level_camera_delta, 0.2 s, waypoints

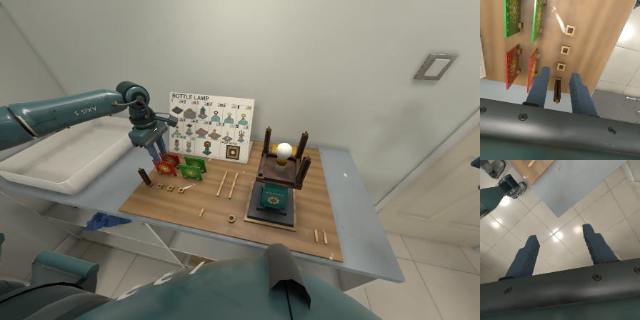R 426 203 184, -1 100 0, 64 0 77, 63. L -282 372 426, 0 100 0, -23 0 -97, 29. Base. Head 12 43. Camera 567, 0 68 73, 100 0 0

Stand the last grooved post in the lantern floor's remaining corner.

R500500500 L451521503500499500500 B500500500
